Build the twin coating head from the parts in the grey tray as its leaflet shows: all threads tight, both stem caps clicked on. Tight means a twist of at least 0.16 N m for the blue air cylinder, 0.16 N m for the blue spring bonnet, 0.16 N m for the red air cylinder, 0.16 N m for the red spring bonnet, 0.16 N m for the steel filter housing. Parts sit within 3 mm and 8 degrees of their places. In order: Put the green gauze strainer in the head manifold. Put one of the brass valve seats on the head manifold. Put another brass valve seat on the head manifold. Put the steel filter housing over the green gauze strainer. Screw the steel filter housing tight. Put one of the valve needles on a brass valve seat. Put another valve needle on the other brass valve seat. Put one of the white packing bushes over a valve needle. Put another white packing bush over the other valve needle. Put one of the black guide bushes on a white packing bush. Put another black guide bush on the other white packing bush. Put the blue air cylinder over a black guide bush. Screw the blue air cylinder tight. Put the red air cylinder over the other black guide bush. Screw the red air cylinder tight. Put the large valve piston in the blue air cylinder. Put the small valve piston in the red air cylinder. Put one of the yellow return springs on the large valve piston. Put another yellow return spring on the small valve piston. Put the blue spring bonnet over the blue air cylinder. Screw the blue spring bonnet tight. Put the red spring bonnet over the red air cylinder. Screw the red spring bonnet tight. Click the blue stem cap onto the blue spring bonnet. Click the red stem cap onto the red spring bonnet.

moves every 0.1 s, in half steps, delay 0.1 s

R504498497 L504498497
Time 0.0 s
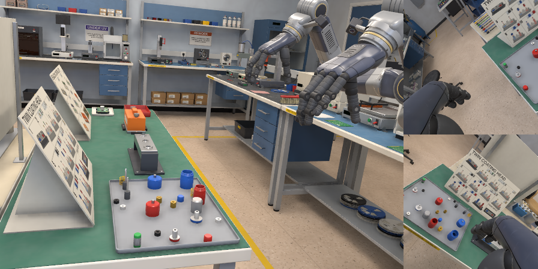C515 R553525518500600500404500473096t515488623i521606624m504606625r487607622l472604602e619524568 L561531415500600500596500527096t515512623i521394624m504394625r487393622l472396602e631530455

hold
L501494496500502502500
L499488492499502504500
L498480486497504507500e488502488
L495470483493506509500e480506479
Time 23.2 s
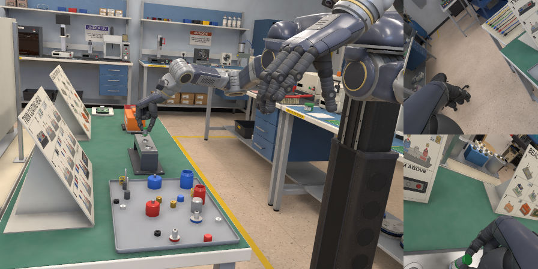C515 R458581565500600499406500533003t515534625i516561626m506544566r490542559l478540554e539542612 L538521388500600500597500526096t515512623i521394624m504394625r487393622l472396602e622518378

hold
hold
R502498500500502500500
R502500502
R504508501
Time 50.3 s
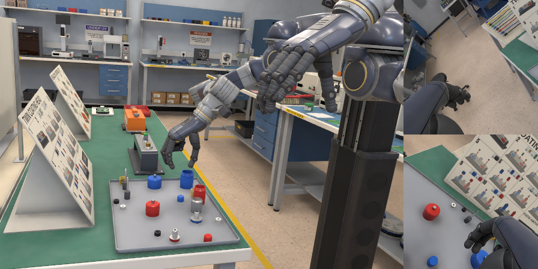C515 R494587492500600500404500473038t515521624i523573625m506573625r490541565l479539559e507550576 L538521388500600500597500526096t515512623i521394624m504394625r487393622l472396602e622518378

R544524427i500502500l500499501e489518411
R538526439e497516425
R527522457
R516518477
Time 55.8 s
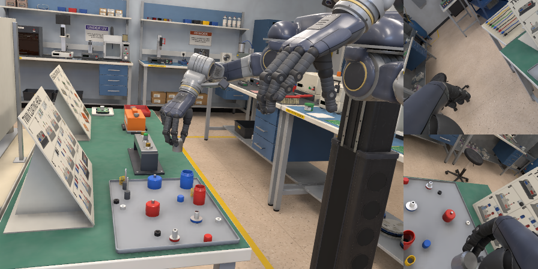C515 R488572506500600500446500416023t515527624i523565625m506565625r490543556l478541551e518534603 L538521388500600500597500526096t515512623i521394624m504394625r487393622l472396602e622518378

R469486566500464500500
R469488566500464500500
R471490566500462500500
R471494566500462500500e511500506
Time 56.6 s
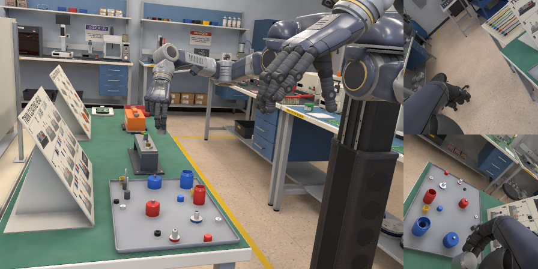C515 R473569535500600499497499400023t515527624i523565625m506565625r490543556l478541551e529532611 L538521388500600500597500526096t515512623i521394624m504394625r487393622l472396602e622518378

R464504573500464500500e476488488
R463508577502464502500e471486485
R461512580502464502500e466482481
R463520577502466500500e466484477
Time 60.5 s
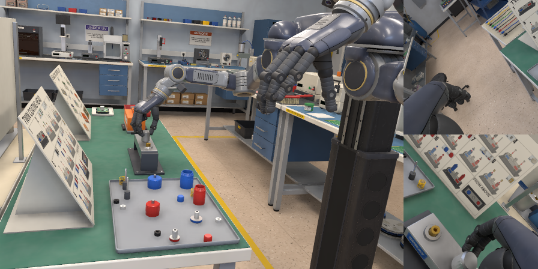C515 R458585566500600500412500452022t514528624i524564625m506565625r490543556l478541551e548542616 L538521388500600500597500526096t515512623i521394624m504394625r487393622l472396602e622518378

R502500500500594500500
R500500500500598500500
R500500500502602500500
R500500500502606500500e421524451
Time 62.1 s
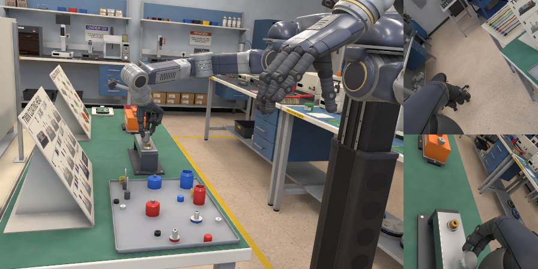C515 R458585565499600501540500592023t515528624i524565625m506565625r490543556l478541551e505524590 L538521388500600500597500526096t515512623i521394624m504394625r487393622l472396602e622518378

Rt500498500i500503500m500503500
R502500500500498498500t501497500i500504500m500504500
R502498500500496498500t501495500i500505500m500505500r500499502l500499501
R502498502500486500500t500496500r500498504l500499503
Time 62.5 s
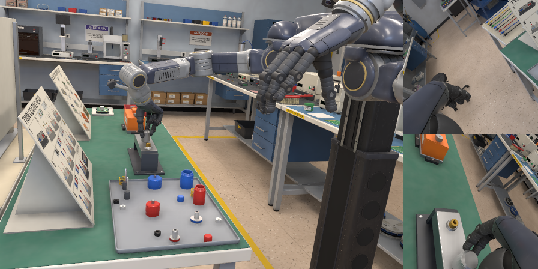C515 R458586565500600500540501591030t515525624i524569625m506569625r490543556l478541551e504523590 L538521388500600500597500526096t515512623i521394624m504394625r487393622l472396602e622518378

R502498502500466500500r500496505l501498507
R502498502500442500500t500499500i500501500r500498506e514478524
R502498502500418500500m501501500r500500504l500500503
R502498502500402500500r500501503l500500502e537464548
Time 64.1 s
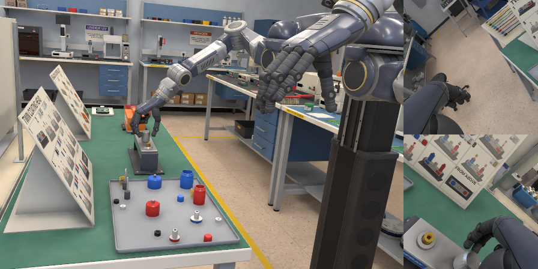C515 R458586565500600500406500466036t515521624i524572625m507573625r490541566l479539559e537496616 L538521388500600500597500526096t515512623i521394624m504394625r487393622l472396602e622518378

R500498502500458502500e526576524
R502498502498452500500e531616525
R502498502500438500500e518630509
R500498500500426502500e498626490
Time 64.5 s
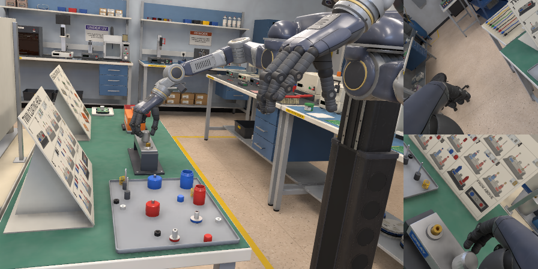C515 R458585566500600500423500436036t515521624i524572625m507573625r490541566l479539559e542510620 L538521388500600500597500526096t515512623i521394624m504394625r487393622l472396602e622518378

R500500500500416500500
R502500500500404500500
R502500500500394500500
R502500500500392500500
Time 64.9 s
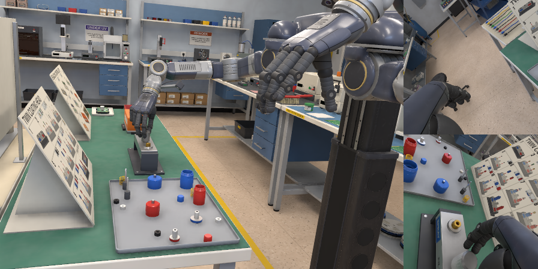C515 R458585566500600500478499402036t515521624i524572625m507573625r490541566l479539559e536529615 L538521388500600500597500526096t515512623i521394624m504394625r487393622l472396602e622518378

R502498500500408500500e414482448
R502496500502430502500
R502496502502456502500e456478471
R502498502502482500500
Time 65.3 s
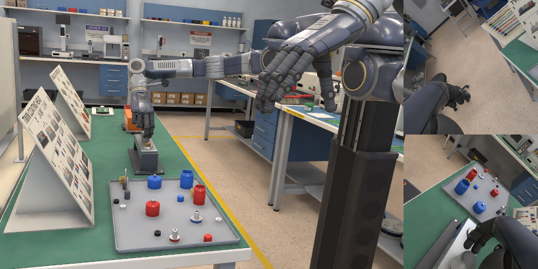C515 R458585565499600499539499408036t515521624i524572625m507573625r490541566l479539559e519527605 L537521388500600500597500526096t515512623i521394624m504394625r487393622l472396602e622518378

R502500502502496500500
R502500502
Rt500501500
Rt500505500i500496500m500496500
hold
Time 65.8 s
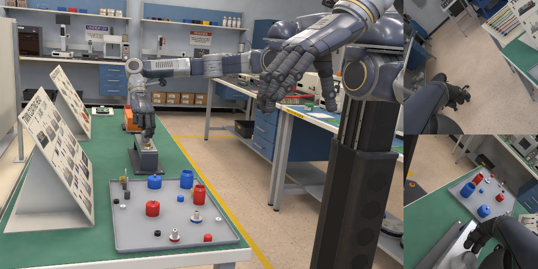C515 R458585565500600500543500410036t515521624i524572625m507573625r490541566l479539559e517525604 L538521388500600500597500526096t515512623i521394624m504394625r487393622l472396602e623518378

Rt500505500i500496500m500496500
Rt500504500i500496500m500496500
Rt500499500i500496501m500496501
Ri500496500m500496500
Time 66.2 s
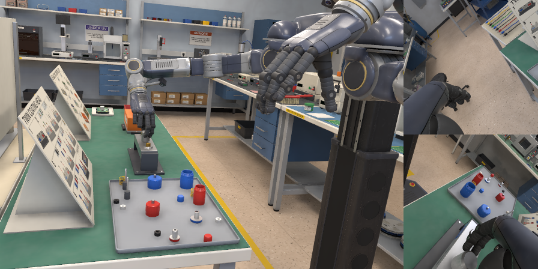C515 R458585566500600500543500410027t515526625i524567625m507568625r490541566l479539559e517525604 L538521388500600500597500526096t515512623i521394624m504394625r487393622l472396602e622518378

Ri500499500m500495500
Rt500503499i499497499m500499499
Rt501509498i499495499m499497499r500500499l500500499
Rt501514497i499493498m499495498r500500497l500500497
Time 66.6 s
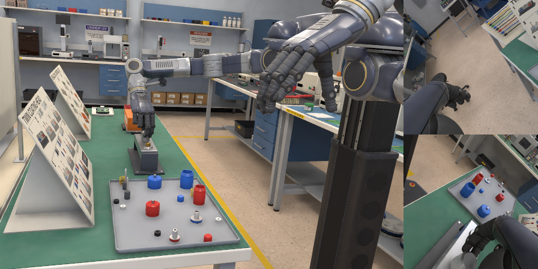C515 R458585565500600500543500410025t515525624i524564626m507564625r490541566l479539559e517525604 L538521388500600500597500526096t515512623i521394624m504394625r487393622l472396602e622518378

Ri499493498l501500497
Rt501510498i499494498m500496498r500500497
R502498500500514500500r499500497l501501498
R502498502500536500500l500500498
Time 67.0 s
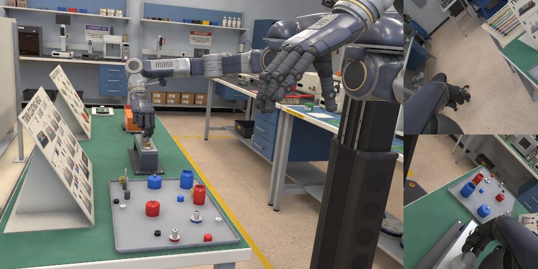C515 R458585565500600500542500409023t515527624i524564625m506564625r491541563l479539556e517525604 L538521388500600500597500526096t515512623i521394624m504394625r487393622l472396602e622518378

R502500502500562500500r500500497l500500498e553506540
R502500502500588500500l500500498
R502498502500602500500t501511497i499493498m500495498r500501497l500501498e590506552
R502498502500606502500t502513497m500494498l500501498e587490546
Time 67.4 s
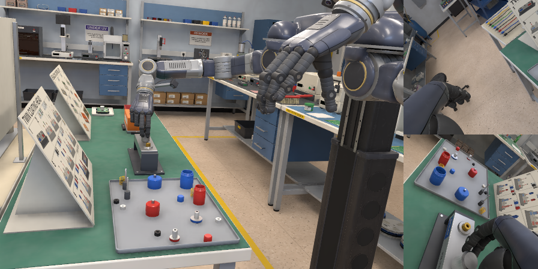C515 R458586566500600501490501400023t514527624i524564625m506564625r490540559l479540554e528527612 L538521388500600500597500526096t515512623i521394624m504394625r487393622l472396602e622518378

R502498500498598502500t502514497i498492498r500501498l500501498e569472535
R502500500498584502500i498492498r500501498e545450525
R502500502500574500500l500501499
R502500502500568500500t502512497i499493498r499501499
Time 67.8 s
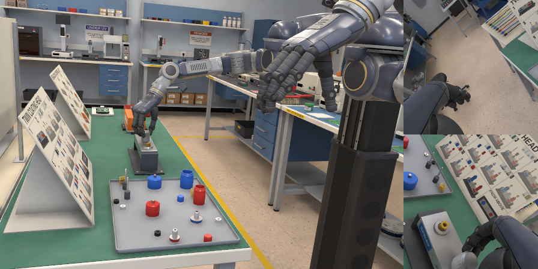C515 R458586566500600500429500430022t514527624i524564625m506564625r490542557l478541551e542521619 L538521388500600500597500526096t515512623i521394624m504394625r487393622l472396602e622518378

R502500502500562500500t502510497i499493498m500495498r499501499
R504500501500558500500t502509498i499494499e496476499
R504500499500558500500t503511497i499493498
R504500499500566500500t503513497i499492498m499493498
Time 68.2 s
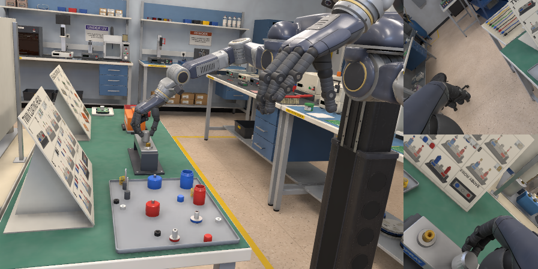C515 R458586566500600500405500468023t514527624i524564626m507565625r489543556l478542551e542510620 L537521388500600500597500526096t515512623i521394624m504394625r487393622l472396602e622518378

R502500500500574500500
R502500500500580500500
R502500500500592500500t503513497e440544472
R502500500500602500500
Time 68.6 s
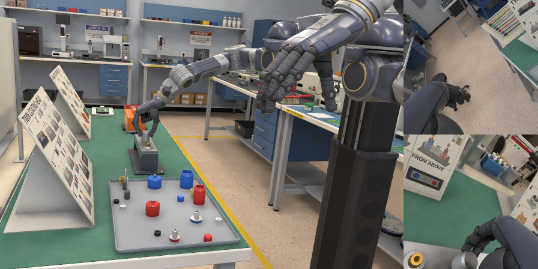C515 R458586566500600500403500523022t514527624i525564626m506564625r489543556l478542551e538517618 L538521388500600500597500526096t515512623i521394624m504394625r487393622l472396602e622518378

R502500500500608498500e411536444
R502500500500608498500
R502500500502608498500e419530431
R504500499502608498500e420502426
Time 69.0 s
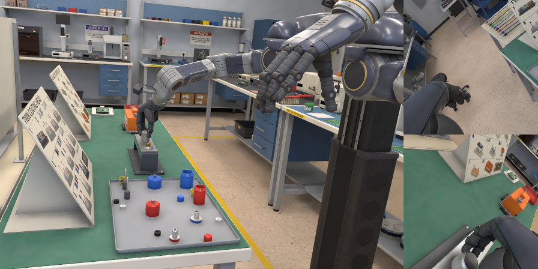C515 R458586566499600499448500585022t514527624i524563626m506564625r489543556l478542551e521525608 L538521388500600500597500526096t515512623i521394624m504394625r487393622l472396602e622518378

R504502499501608496500e425464430
R504500499499604496500e439448437
R504500499500584498500e457456451
R502500500500560498500t503510497i499495498m500496498e474470466
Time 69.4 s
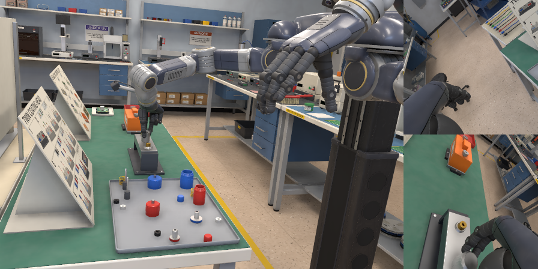C515 R458586566499600500522500598022t514527624i524563626m506564625r489543556l478542551e506520594 L538521388500600500597500526096t515512623i521394624m504394625r487393622l472396602e622518378

R502500500500534498500t501503500i500498500m500499500e486480480
R502500500498514498500t500499500i500501500m500501500
R502500500498502498500t500498500i500502500m500502500e495486493
R504500499t501497500i500503500m500503500e495480495
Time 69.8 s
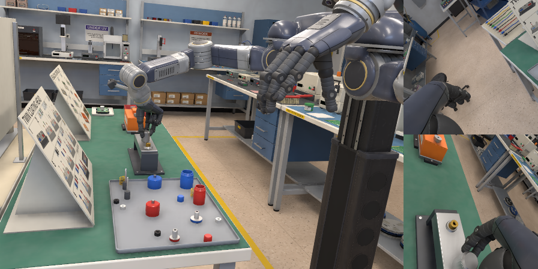C515 R458586566499600500542500591025t513525624i525564626m506566625r489543556l478542551e503515589 L538521388500600500597500526096t515512623i521394624m504394625r487393622l472396602e623518378

R504500499500496498500t501496500i500505500m500504500r500500501e497482494
R504498499500490498500t501496500i499508500m500506500r501498503l500500503e500482498
R502496500500472500500i499506500r500498506l501498505e502472502
R502500502500450500500t501499500r500499504l500499503
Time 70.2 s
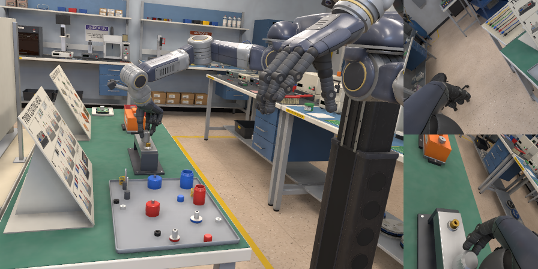C515 R458586565500600500536500593035t514521624i524571626m506571625r490541558l478542553e502511588 L538521388500600500597500526096t515512623i521394624m504394625r487393622l472396602e622518378

R502500502500424500500l501498504e521468527
R504500501500406500500r500500502l501499504
R502498502500398500500l501499503
R502498502500396500500r500500502l500500502
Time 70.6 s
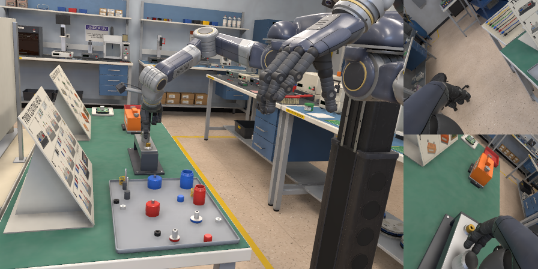C515 R458586565500600500476500597037t515521624i524573626m506573625r490541562l479539558e507504594 L538521388500600500597500526096t515512623i521394624m504394625r487393622l472396602e622518378

R502498502498394500500r500500502e565470558
R502500500498396500500r500500502
R502498500500400500500r500500502e571470549
R502500502498404500500
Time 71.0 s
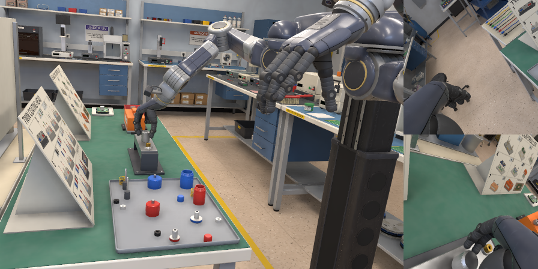C515 R458586565500600500414500551037t515521624i524573626m506573625r490541565l478539559e520498607 L538521388500600500597500526096t515512623i521394624m504394625r487393622l472396602e622518378

R500498502498418502500e563494538
R500498502498432502500e544494523
R500498502498438500500e531494513
R500498502498444500500e522500510
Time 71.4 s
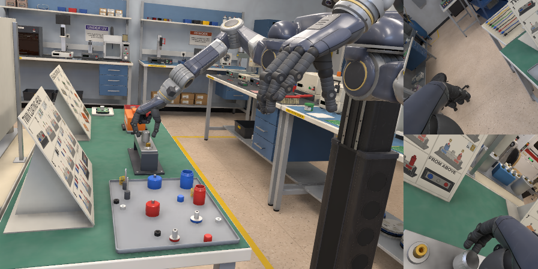C515 R459586565500600500400500494037t515521624i524573626m506573625r490541566l478539559e533494614 L538521388500600500597500526096t515512623i521394624m504394625r487393622l472396602e622518378

R500498502498452500500e516506509
R501500504500456500500e514520512
R500498502500456502500e522554521
R500498500500456502500e526582524
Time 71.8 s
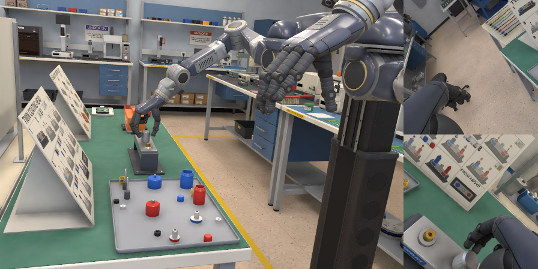C515 R458586566500600500409500459037t515521624i524573626m506573625r490541566l478539559e537495616 L538521388500600500597500526096t515512623i521394624m504394625r487393622l472396602e622518378

R502500500500448500500e526610520
R502498500500434500500e515632506
R502498502500426502500e494618489
R502500502500416500500
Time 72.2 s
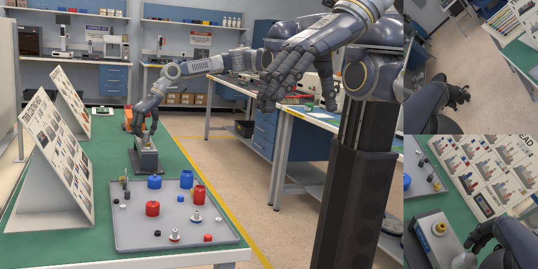C515 R458585566500600500434500425037t515521624i524573626m506573625r490541566l478539559e542518620 L538521388500600500597500526096t515512623i521394624m504394625r487393622l472396602e622518378

R502500500500402500500
R502500500500394500500e413508456
R502500500502394500500
R500496500502410502500
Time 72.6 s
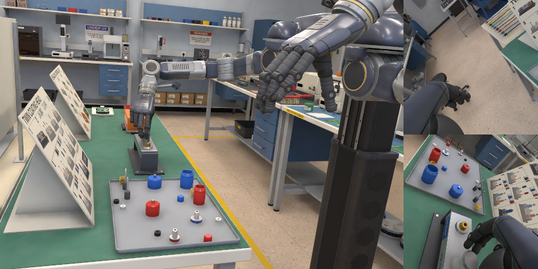C515 R458586566500600499500499400037t515521624i524573626m506573625r490541566l478539559e530529613 L538521388500600500597500526096t515512623i521394624m504394625r487393622l472396602e622518378

R502496500500430502500e436476456
R502498502502458500500
R502498502502484500500
hold
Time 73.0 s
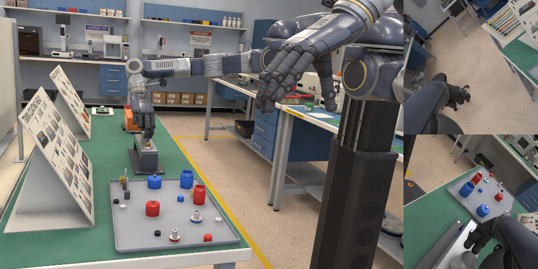C515 R458586565500600499543500410037t515521624i524573626m506573625r490541566l478539559e517525604 L538521388500600500597500526096t515512623i521394624m504394625r487393622l472396602e623518378

hold
Rt500502500i500497500m501498500
Rt500505500i500494500m501495500
Ri500494500m500495500
Rt500504500i500494500m500495500
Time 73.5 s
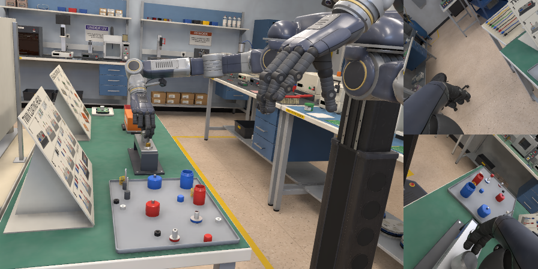C515 R458586566500600500543500410033t515523624i524570626m507571625r490541566l478539559e517525604 L538521388500600500597500526096t515512623i521394624m504394625r487393622l472396602e623518378

Rt500504500i500494500m500495500
Rt500499500i500494500m500495500
Rt500501500i500497499m500499500
Rt500507498i499496498m500498498
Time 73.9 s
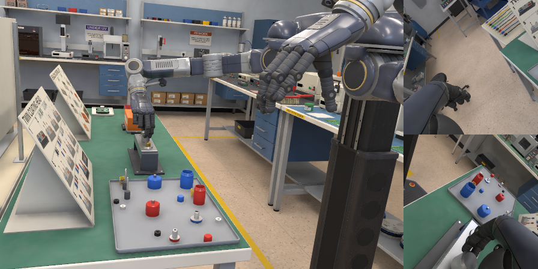C515 R458586565500600500543500410025t515525625i524564626m507565626r490541566l478539559e517525604 L538521388500600500597500526096t515512623i521394624m504394625r487393622l472396602e623518378

Rt501514497i499494498m500496498r500500497l501500497
Rt501517496i499492498m499494498
Rt501515496r500500497
R502498500500516500500i499491497r500500497l501500498
